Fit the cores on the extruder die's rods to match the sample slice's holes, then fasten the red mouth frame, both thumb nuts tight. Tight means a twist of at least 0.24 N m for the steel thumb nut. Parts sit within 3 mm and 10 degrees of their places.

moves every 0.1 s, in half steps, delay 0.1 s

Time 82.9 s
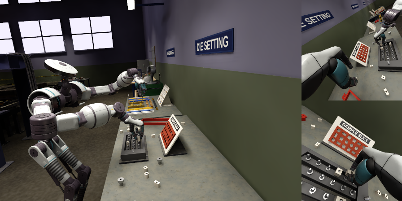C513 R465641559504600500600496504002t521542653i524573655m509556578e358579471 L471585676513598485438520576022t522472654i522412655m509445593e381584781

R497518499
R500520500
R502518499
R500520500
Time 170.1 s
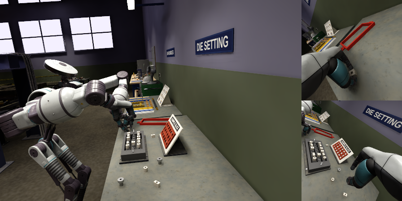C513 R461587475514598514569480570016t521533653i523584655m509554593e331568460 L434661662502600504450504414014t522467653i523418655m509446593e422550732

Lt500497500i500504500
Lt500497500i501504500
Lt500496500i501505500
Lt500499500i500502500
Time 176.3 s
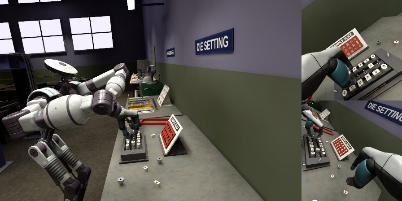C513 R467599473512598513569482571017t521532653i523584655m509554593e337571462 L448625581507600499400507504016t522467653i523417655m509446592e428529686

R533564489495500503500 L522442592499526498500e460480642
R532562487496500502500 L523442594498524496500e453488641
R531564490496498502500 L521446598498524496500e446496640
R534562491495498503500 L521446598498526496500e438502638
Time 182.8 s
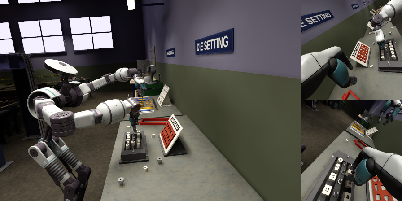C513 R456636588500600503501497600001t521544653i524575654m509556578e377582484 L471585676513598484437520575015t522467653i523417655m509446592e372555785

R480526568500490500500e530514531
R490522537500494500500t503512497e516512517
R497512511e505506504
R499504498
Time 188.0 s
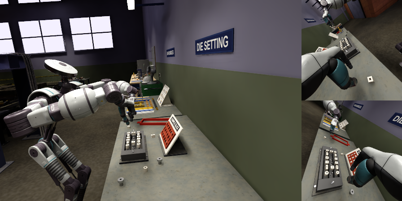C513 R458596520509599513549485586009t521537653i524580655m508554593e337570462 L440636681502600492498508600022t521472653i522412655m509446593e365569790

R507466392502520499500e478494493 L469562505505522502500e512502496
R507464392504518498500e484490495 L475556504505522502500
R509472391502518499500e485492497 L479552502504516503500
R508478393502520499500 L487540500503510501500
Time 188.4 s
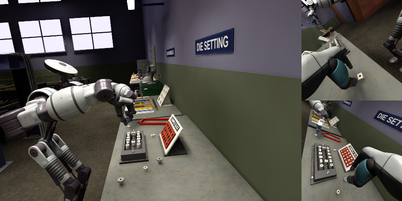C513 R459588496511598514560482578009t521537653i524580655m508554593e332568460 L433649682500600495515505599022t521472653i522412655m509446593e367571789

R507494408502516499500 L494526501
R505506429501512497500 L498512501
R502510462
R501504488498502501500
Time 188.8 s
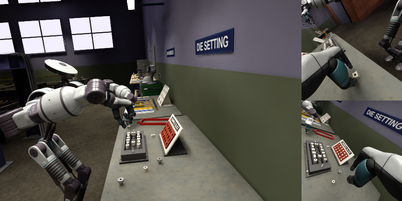C513 R461586477514598515569479570009t521537653i524580655m508554593e331568460 L432655682500600496519504598022t521472653i522412655m509446593e368572789

hold
R501500502
L502504499t500498500i500503500
L501516497t500495500i501506500
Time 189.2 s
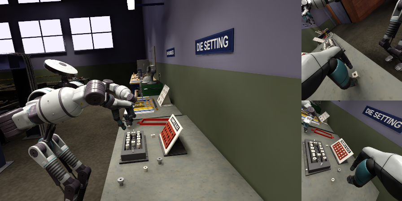C513 R461586475514598514569480569010t521537653i524580655m508554593e331568460 L432655683499600496519504598022t521472653i522412655m509446593e368572789

L500530496i501506500
L498536496t500496500i501506500
L499532498t500496500i500506500
L500518500i500506500
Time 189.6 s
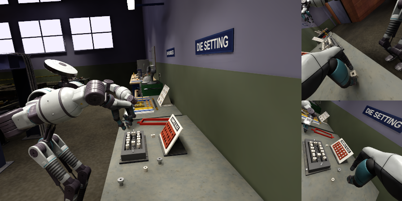C513 R461587475514598514569480569010t521537653i524580655m508554593e331568460 L432660682499600497519504598014t521467653i523419655m509446592e370573788

Lt500496500i501506500
Lt500496500
L500500500t500496499i501506498
Lt501491497i501510496m500500497
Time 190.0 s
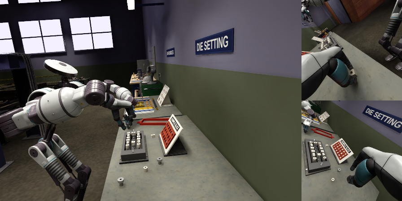C513 R461586475514598514569480569010t521537653i524580655m508554593e331568460 L432662682499600496519504598010t521465653i524424656m509446593e371573787

Lt501486496i502514495m500501496
Lm500500496
Lm500500496
L500496500t502486496m500500496
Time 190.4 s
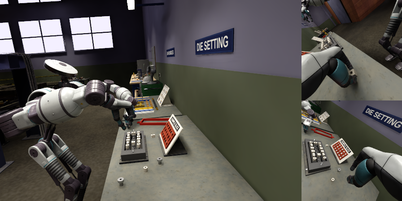C513 R461586475514598514569480569010t521537653i524580655m508554593e331568460 L432662682499600496519504598008t521464653i524425654m509446589e371573787

L500476496m500500496
L503452485500498500500
L511440458500496500500m500500496e523480488
L517442430500494500500e548472474
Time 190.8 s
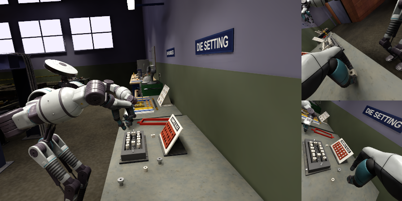C513 R461586475514598514569480569010t521537653i524580655m508554593e331568460 L432657681500600496518504598008t521464653i524425655m509446584e370573788

L522450411500492500500m500500496e564472463
L524460405500492500500e569476459
L525462403498492501500t503487497m500499498e572472452
L523466404498492501500
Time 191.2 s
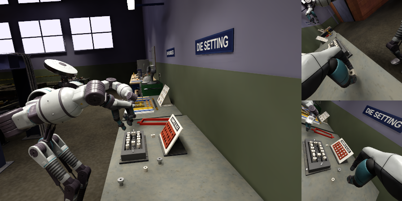C513 R461587475514598514569480569010t521537653i524580655m508554593e331568460 L436647663500600497513503599008t521464653i524425655m509446580e382567780

L522470402499490498500
L524474401499490498500e570472440
L523476399497492499500e569470434
L525478398497492499500e565470431
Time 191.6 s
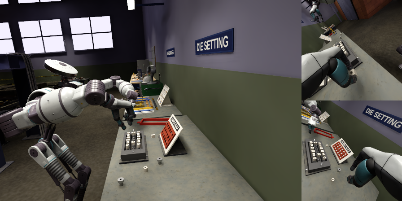C513 R461586475514598514569480569010t521537653i524580655m508554593e331568460 L441640643499600497507503600009t522464653i524425655m509445579e398561768

L525482398499492498500e564468425
L525484398499492498500e563474418
L525486398499492498500e557472417
L525490398497492499500e554476414
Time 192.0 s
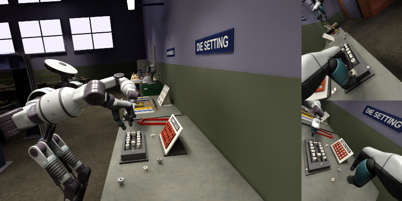C513 R461586475514598514569480569010t521537653i524580655m508554593e331568460 L446636621499600497501503600009t522464653i524425655m509445579e412554751

L525498398497492499500e550480412
L527500402499492498500e545476410
L521516416499492498500
L516528437499494498500
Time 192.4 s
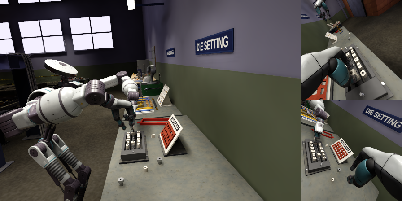C513 R461586475514598514569480569010t521537653i524580655m508554593e331568460 L450635600499600497495503600009t522464653i524425655m509445579e423549731

L510524467
L505514493
hold
hold
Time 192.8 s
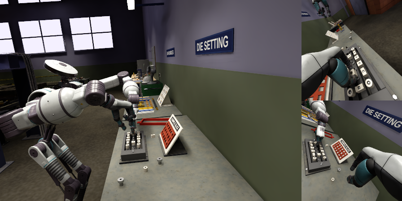C513 R461587475514598514569480569010t521537653i524580655m508554593e331569460 L452639591500600497493503600009t522464653i524425655m509445579e427550723

L500500500499500498500
hold
hold
L499506498500498500500
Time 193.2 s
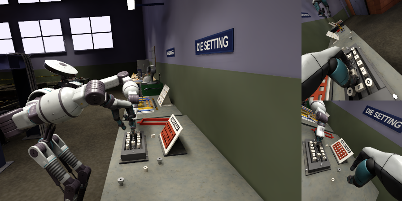C513 R461586475514598514569480569010t521537653i524580655m508554593e331569460 L453639591501600496493504600009t522464653i524425655m509445579e426550723

L499512498500496500500
L499518498
L500522500
L500524500e503504494
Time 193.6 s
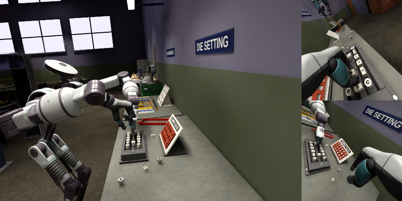C513 R461586475514598514569480569010t521537653i524580655m508554593e331569460 L452642591501600496491504600009t522464653i524425655m509445579e427550722

L500522500
L500512500
L500506500
hold
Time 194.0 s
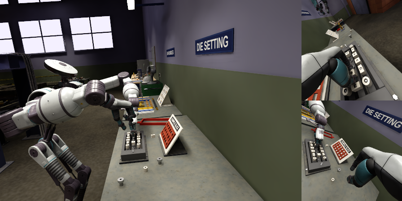C513 R461587475514598514569480569010t521537653i524580655m508554593e331568460 L452646591501600496491504600009t522464653i524425655m509445579e427551721

hold
L500500500t501489498i501509498m500499500
L500502500t500496499i500503499m500499500
Lt500501500i500500499m500501500
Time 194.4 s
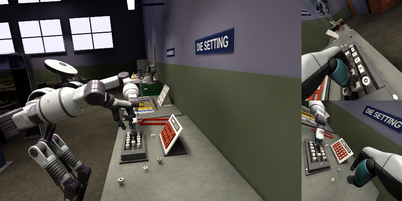C513 R461586475514598514569480569010t521537653i524580655m508554593e331568460 L452646591501600496491504600009t522464653i524424655m509445579e427552721

Li500500499m500501500
Lt500501500i500499500
Lt500501500
Lt501503500i500497500
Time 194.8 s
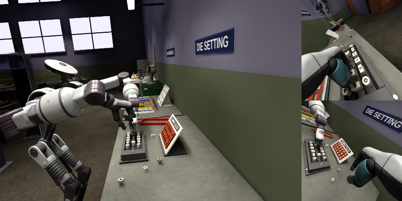C513 R461586475514598514569480569010t521537653i524580655m508554593e331568460 L453646591501600496491504600012t522466653i524423655m509445579e428552721

Lt501504500
hold
L500496500
L500474500t500504500
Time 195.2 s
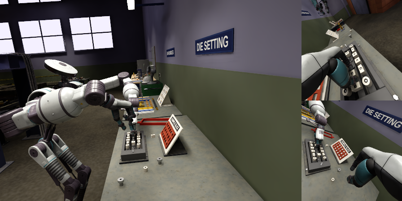C513 R461586475514598514569480569010t521537653i524580655m508554593e331568460 L453646590501600496491504600014t522468653i524420654m509445579e428552721

L505452504
L528448523500496500500t499501500i499498500m500500503e487484523
L556462545501490502500t499498500i499497500m500500507e484492534
L576488557501486502500t499497500i499497500m500502509e488514536
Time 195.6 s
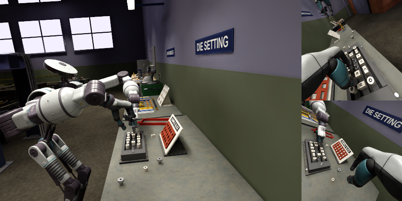C513 R460586475514598514569480569010t521537653i524580655m508554593e331568460 L457637594501600496489504599018t522471653i523419654m509445581e426549724

L582514563500486500500m500500506e490526533
L585526561500486500500i500499500m500500503e493524529
L579538562500486500500m500500503e494532523
L579538558499486498500m500500503e495534521
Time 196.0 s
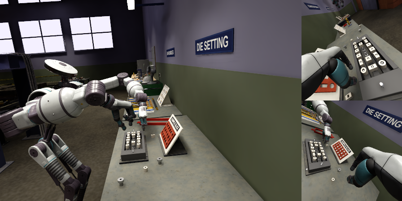C513 R461587475514598514569480569010t521537653i524580655m508554593e331568460 L474640606500600496479504598017t521468653i523416654m509446588e424553731

L573548556500486500500m500500503e499536512
L559554546500488500500m500499503
L542554532501492497500
L520540516
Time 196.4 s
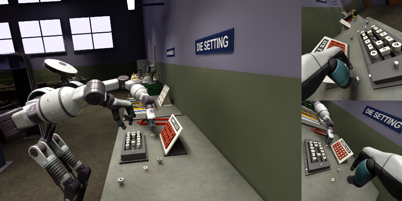C513 R461586475514598514569480569010t521537653i524580655m508554593e331568460 L488650617500600496470504595017t521468653i523416654m509446592e423561734

L506516503
hold
hold
hold
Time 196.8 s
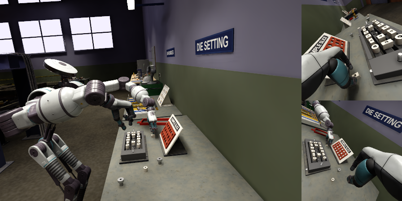C513 R460586475514598514569480569010t521537653i524580655m508554593e331568460 L490654618501600496469504595017t521468653i523416654m509446593e424564734

hold
L500516500500498500500
L500532500t500496500i500504500
L500538500e505512493
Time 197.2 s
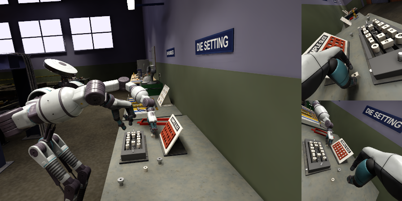C513 R461586475514598514569480569010t521537653i524580655m508554593e331568460 L490656618502600496469504595017t521468653i523416654m509446593e424565734

L500532500i500504500
L500518500t500497500i500504500
Lt500497500i500504500
Li500504500
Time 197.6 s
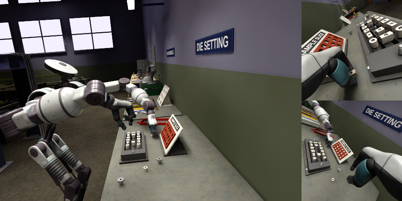C513 R461586475514598514569480569010t521537653i524580655m508554593e331568460 L490662618501600496469504595009t521463653i523422655m509446593e425567732

Lt500497500i501504500
Lt500497500i501504500
Lt500497500i501504500
Lt500501500i499500500
Lt500496499i500504499m500500499
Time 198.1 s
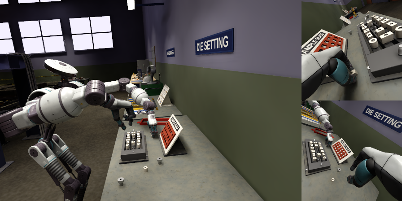C513 R461586475514598514569480569010t521537653i524580655m508554593e331568460 L490662618502600496469504595004t522460653i524427655m509446593e425567732

Lt501490497i502510496m500501496
Lt501487496i502513495
L499496498m500500496
L498476496t502487497m500500496
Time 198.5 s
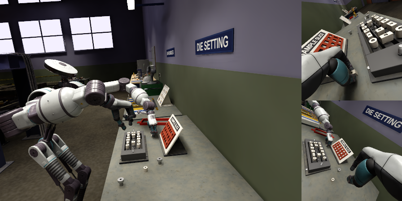C513 R461586475514598514569480569010t521537653i524580655m508554593e331568460 L490662618501600496469504595001t521459652i524428654m509446589e425567732

L494454489m500500496
L486440465500504500500m500500496e505464484
L471438438501508502500m500500496e511462469
L465444421501508502500e516464457
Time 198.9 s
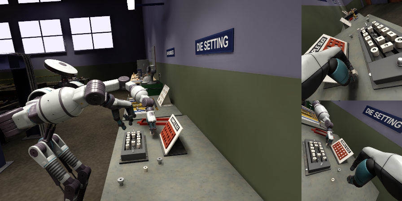C513 R461586476514598514569480569010t521537653i524580655m508554593e331568460 L487652613501600496470504595001t521459653i524428654m509446584e425563732

L462456416500508500500m500500496e518466449
L462462413500510500500e518468445
L460464413500510500500e516474446
L459466411498508501500m500498499e519474438
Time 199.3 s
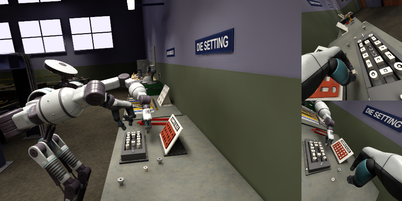C513 R461587475514598514569480569010t521537653i524580655m508554593e331568460 L479643595501600497477504597001t521459653i524428654m509446580e428555722

L458472409498508501500
L459476406500508500500
L459480406500510500500e514482429
L457482407498510501500
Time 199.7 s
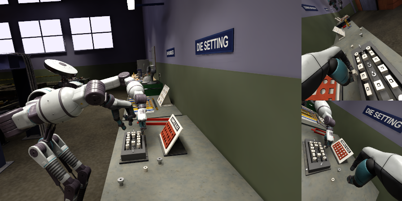C513 R461586475514598514569480569010t521537653i524580655m508554593e331568460 L470637576500600497483503598002t521459653i524428654m509444579e431551708

L458486409498508501500
L456496410500508500500e510496422
L459500411499508498500e507494421
L465514423499506498500e507506433
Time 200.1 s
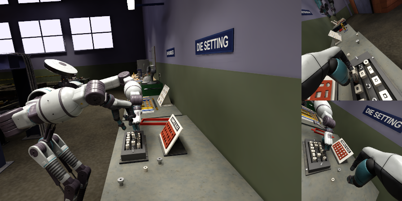C513 R461587475514598514569480569010t521537653i524580655m508554593e331568460 L461635557500600497489503599002t521459653i524428654m509444579e434549692

L474526444497506499500e507514449
L487522471e502510470
L496514493e501506490
Le500500500
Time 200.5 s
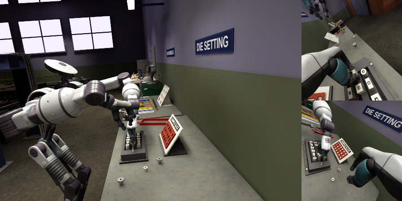C513 R461587475514598514569480569010t521537653i524580655m508554593e331568460 L456639547500600496493504600002t521459653i524428654m509444579e435550680

L499500503500500500500
hold
hold
L498506501500492500500
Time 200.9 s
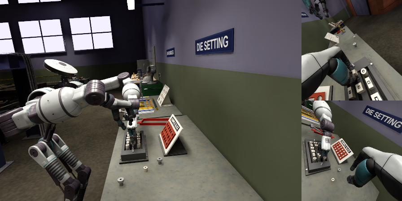C513 R460586475514598514569480569010t521537653i524580655m508554593e331568460 L456639547500600496493504600002t521459653i524428654m509444579e435550680

L497510504500488500500
L496514505500492500500
L496520502
L500524500
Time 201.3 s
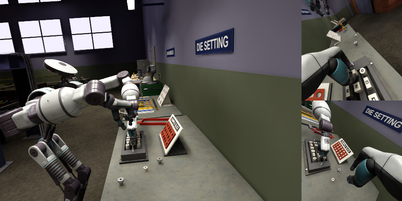C513 R460586475514598514569480569010t521537653i524580655m508554593e331568460 L455642548500600496487504599002t521459653i524428654m509444579e434547679

L502522499
L500514500
hold
hold
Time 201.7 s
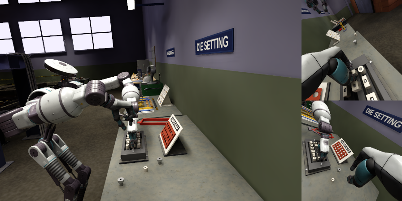C513 R461587475514598514569480569010t521537653i524580655m508554593e331568460 L455645547500600496487504599002t521459653i524428654m509444579e434549679

hold
L500502500t502491497i502509497
Lt501497499i501503499
Lt500501500i500499500
